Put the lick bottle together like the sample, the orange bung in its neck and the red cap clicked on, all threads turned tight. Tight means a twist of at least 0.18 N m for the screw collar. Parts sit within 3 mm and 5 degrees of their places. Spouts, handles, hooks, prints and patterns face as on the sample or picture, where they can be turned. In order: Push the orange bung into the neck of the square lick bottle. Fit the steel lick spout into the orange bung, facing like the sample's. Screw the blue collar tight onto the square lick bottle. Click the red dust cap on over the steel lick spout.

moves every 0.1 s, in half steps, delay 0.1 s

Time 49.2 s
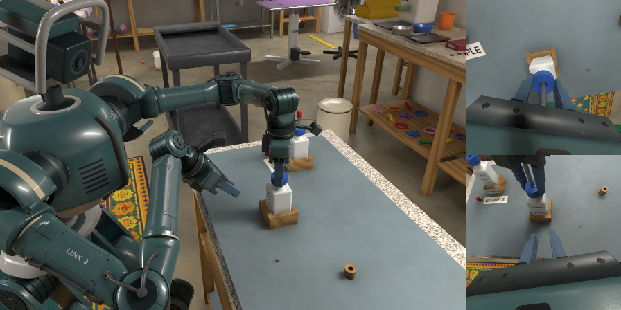C530 R495632442560573532547500412025e458626357 L525636458500600500474500403040e494599524

L500500500500602500500
L500500500500600500500
L500502500500600500500
L502502500500594500500
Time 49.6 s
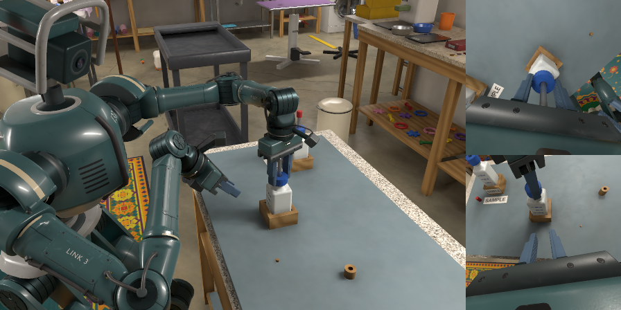C530 R495632442560573532547500412025e458626357 L525636458500600500417500444040e494599524

L502500500500564500500
hold
hold
hold
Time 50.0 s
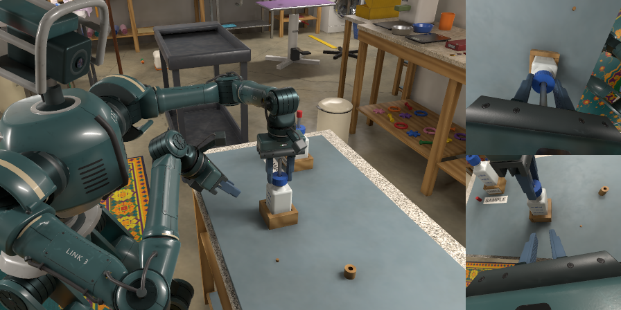C530 R495632442560573532547500412025e458626357 L525636458499600500401499484040e494599524

L500500500500506498516
hold
hold
hold
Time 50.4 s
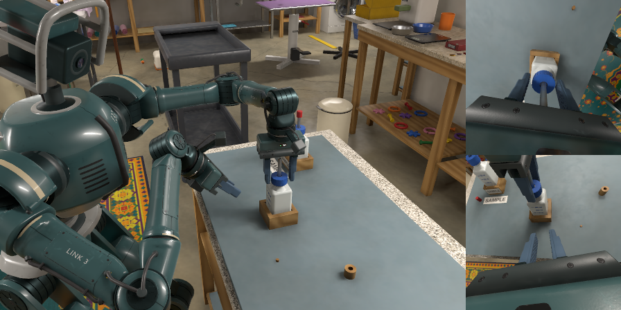C530 R495632442560573532547500412025e458626357 L525636458500600500401500486056e494599524

hold
hold
L498494518
L496488538500498500484
L495486561497490497500e477492558
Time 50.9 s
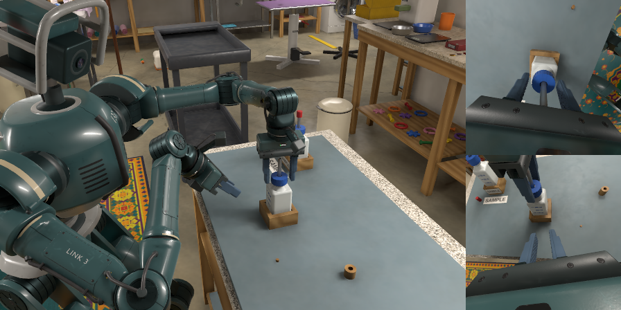C530 R495632442560573532547500412025e458626357 L525636459500600500401500486056e494599525

L496492573496482493500e465494572
L496500571494472490500
L499510560495466488500
L501514552493464488500
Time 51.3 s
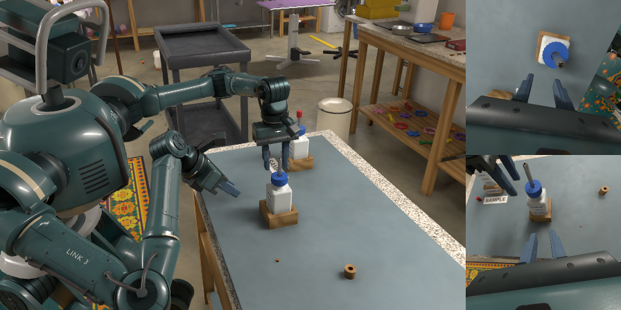C530 R495632442560573532547500412025e458626358 L523635474506600497404505471040e486599541

L502516550493466486500
L502514550493466486500
L502516550493466488500
L502516550493464488500
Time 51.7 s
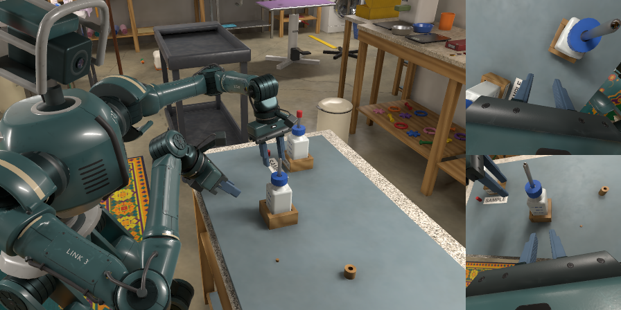C530 R495632442560573532547500412025e458626357 L524637483515599495414511451040e479600550

L502516550493464488500
L502514550493466486500
L501514552493466486500
L501514552493466486500
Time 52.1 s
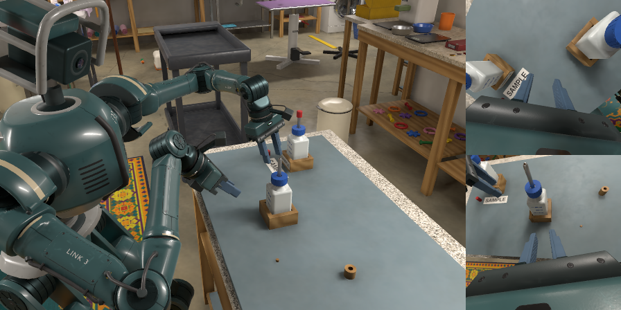C530 R495632442560573532547500412025e458626357 L524641495527596495432515428040e468601560

L501514552493464488500
L501516552493464488500
L501516552493466488500
L501516552493466486500
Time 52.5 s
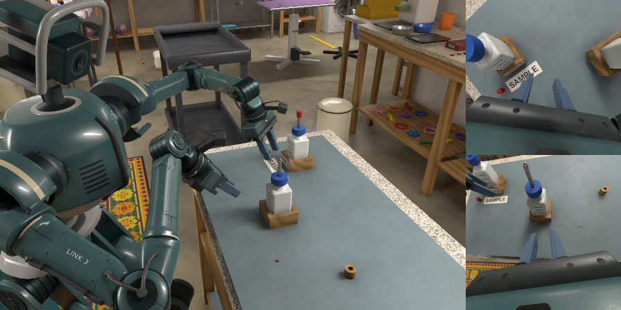C530 R495632442560573532547500412025e458626357 L524644506536593498455516412040e458601567

L501514552493466486500
L501514552493466486500
L501514554493466488500
L499514553493466488500
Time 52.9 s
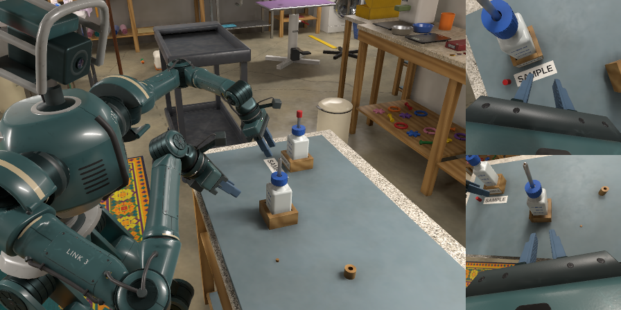C530 R495632442560573532547500412025e458626357 L524647515544590503476515404040e451600570

L499514553493464488500
L499514551493464486500
L499516551493466486500
L499516553493466486500
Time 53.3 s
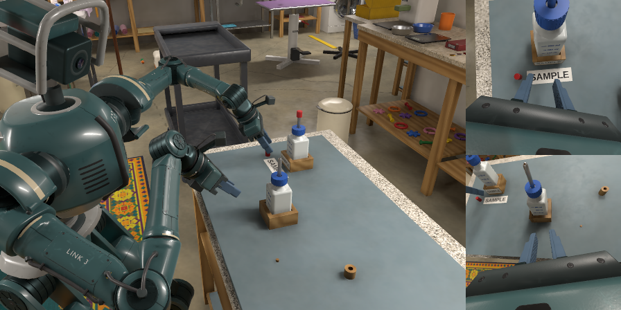C530 R495632442560573532547500412025e458626357 L524651528551585512506510401040e442597573

L501514554493466488500
L499512551493468488500
L499512545493470488500
L499510537494476490500
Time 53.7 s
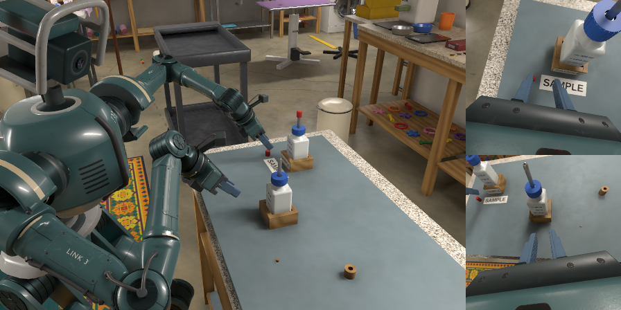C530 R495632442560573532547500412025e458626358 L524653537555582519527504404040e438596574

L499508527498482493500
L500504515
L499502506500496500500
hold
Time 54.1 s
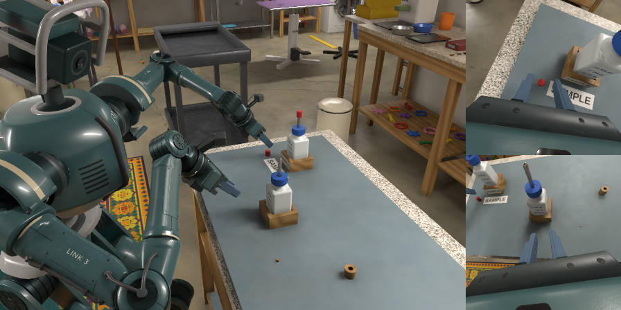C530 R495632442560573532547500412025e458626358 L524655543556579525540500408040e436595574

L500500500500500500500
hold
hold
L506514501500500500488
L512528503
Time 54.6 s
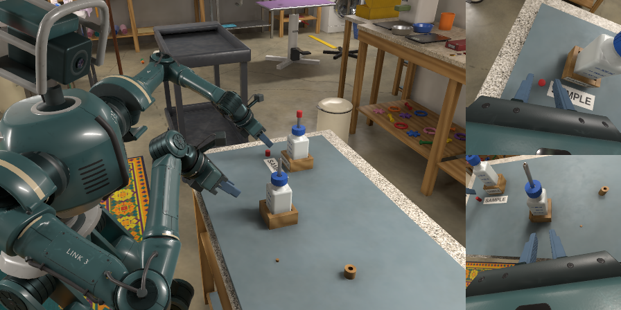C530 R495632442560573532547500412025e458626358 L524655543556579525540500409040e436595574

L510538502
L506536500
L502532500
L500528500
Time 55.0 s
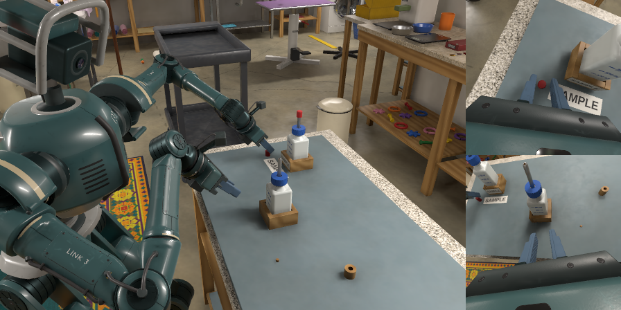C530 R495632442560573532547500412025e458626358 L526662544556579525541500409028e439596574

L500516500
hold
L500500500
L500500500500500500472
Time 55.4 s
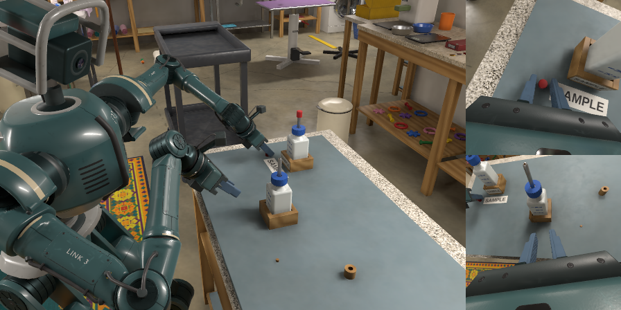C530 R495632442560573532547500412025e458626358 L526665544556579525541500409028e440597573

hold
hold
hold
hold
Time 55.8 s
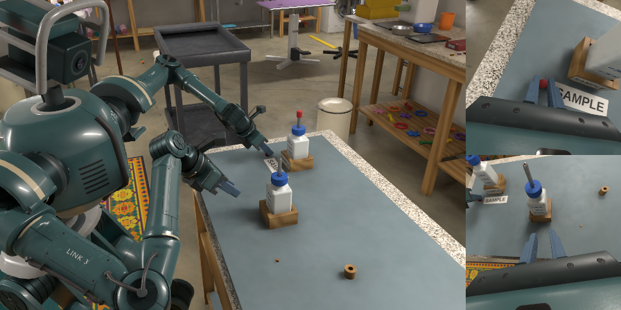C530 R495632442560573532547500412025e458626358 L526665544556579525541500409016e440597573

hold
L500482498
L500462492500502500500
L497442470500510500500
L495432445500516500500
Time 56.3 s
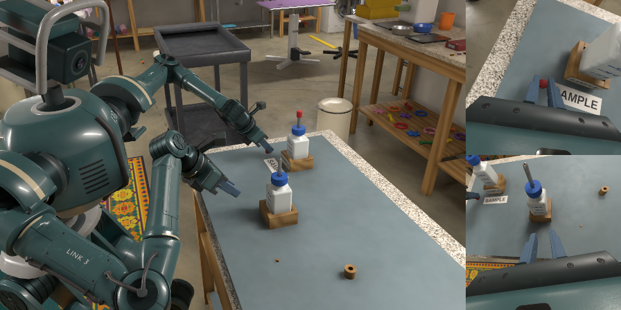C530 R495632442560573532547500412025e458626358 L526658541557579523538500407016e439596574

L494426426500522500500
L493426416500524500500
L492430411500526500500
L492430411500526500500
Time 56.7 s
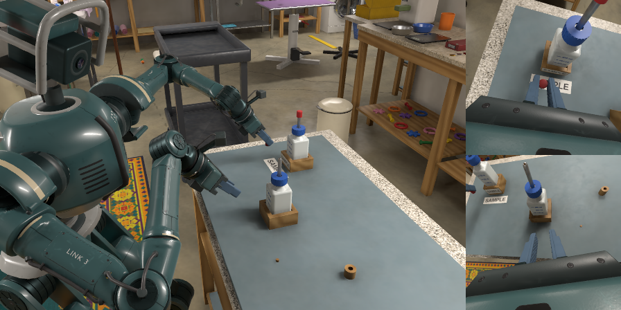C530 R495632442560573532547500411025e458626358 L524643525560579514522500402016e442597573

L492430409498526500500
L490432409498526500500
Re500498500 L491436407500526502500e562500474
L489438404500526502500
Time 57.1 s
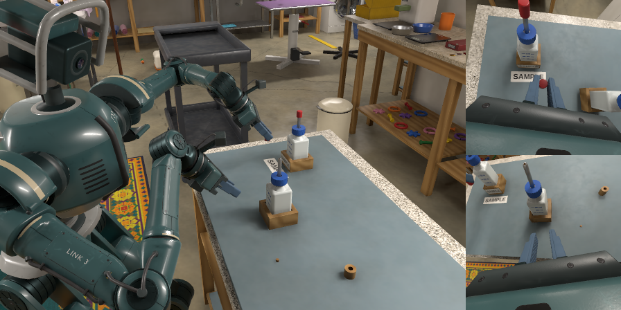C530 R495632442560573532547500411025e458626358 L522629506561579502503500400016e453598569

L490442401500526500500
L489452396500528500500
L490458394498528500500
L488466392498528500500
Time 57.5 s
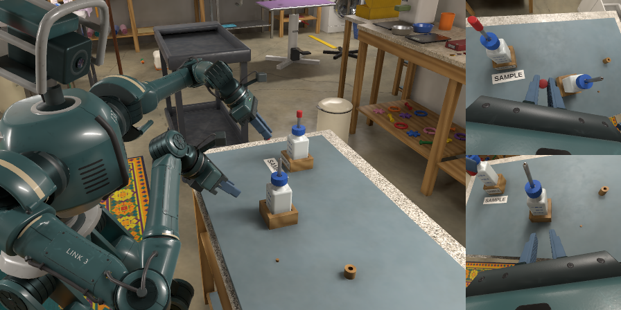C530 R495632442560573532547500411025e458625357 L520618485560579490483500401016e469597559

L486476391498526500500
L487486398500524500500
L490494419500520500500e547492446
L493498445500514500500e528490464
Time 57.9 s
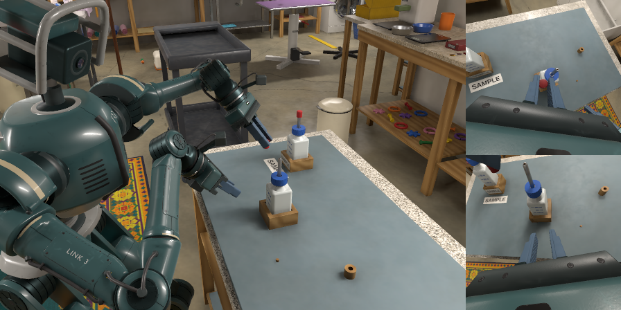C530 R495632442560573532547500411025e458625357 L518615464558579480467501406016e482595546

L497500472
L499500489498502501500
hold
hold
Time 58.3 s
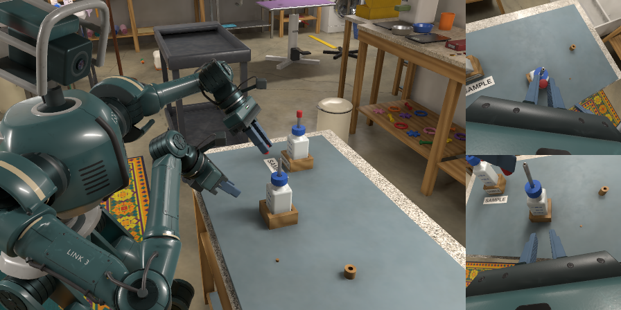C530 R495632442560573532547500412025e458626358 L517615461557579478464500407016e484595544

hold
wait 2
L513502497
L529504491
L541508486
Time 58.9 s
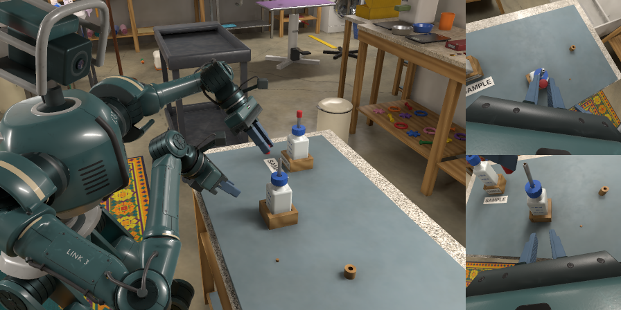C530 R495632442560573532547500412025e458626358 L520615460557579478464500407016e485595543

L543510486
L529514491500500498500
L512520495
L502524499
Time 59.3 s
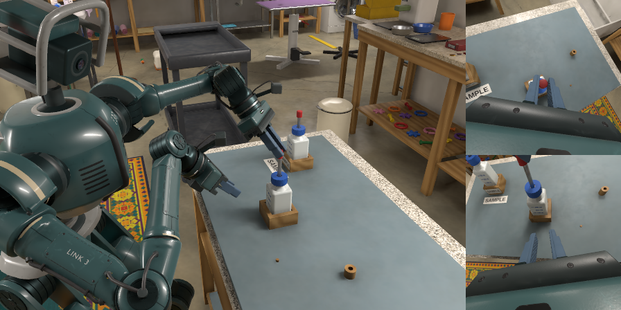C530 R495632442560573532547500411025e458626358 L526618458557579478464500407016e486597541

L500524500
L500516502
hold
hold
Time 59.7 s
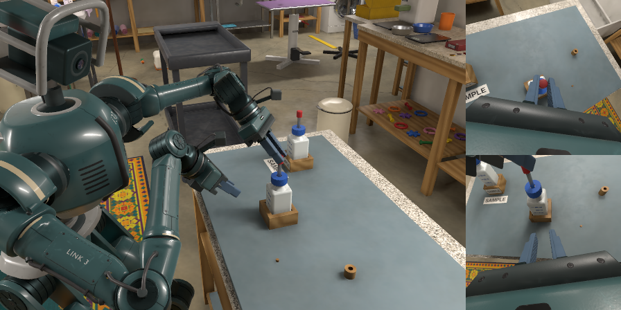C530 R495632442560573532547500412025e458626358 L526621458558579478464500407016e486598541

hold
L500502500500500502512
L500500500
L500488500
L500476500
